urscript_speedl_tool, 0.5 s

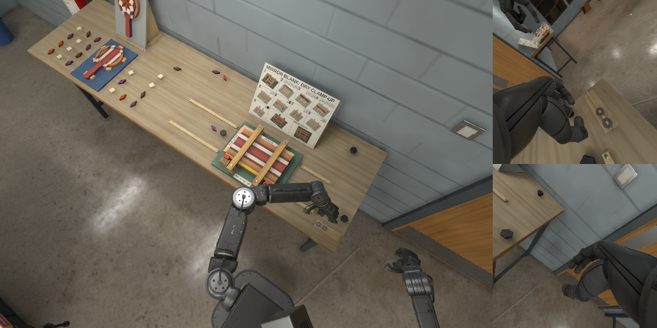R 572 1125 85, -1 100 0, 57 1 82, 27, tips 12 20 104, 20 59 105, 5 59 105, -8 34 56, -18 33 50. L 347 1234 268, 0 100 0, -82 0 57, 14, tips 14 -21 90, 14 -58 91, 5 -37 63, -8 -34 56, -18 -33 50. Base. Camera 1355, 0 92 39, 100 0 0

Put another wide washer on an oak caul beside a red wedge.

speedl(in_tool([0.002, 0.001, 0.000, 0.00, 0.00, 0.00]), a=5) # right
rq_move(171) # right
set_thumb([0.000, 0.000, 0.000]) # right
set_index([0.000, 0.000, 0.000]) # right
set_middle([0.000, 0.000, 0.000]) # right
set_ring([0.000, 0.000, 0.000]) # right
set_little([0.000, 0.000, 0.000]) # right
speedl(in_tool([-0.001, 0.002, 0.000, 0.00, 0.00, 0.00]), a=5) # left
rq_move(212) # left
set_thumb([0.000, 0.000, 0.000]) # left
set_index([0.000, 0.000, 0.000]) # left
set_middle([0.000, 0.000, 0.000]) # left
set_ring([0.000, 0.000, 0.000]) # left
set_little([0.000, 0.000, 0.000]) # left
set_base([-0.018, -0.056, 0.000])
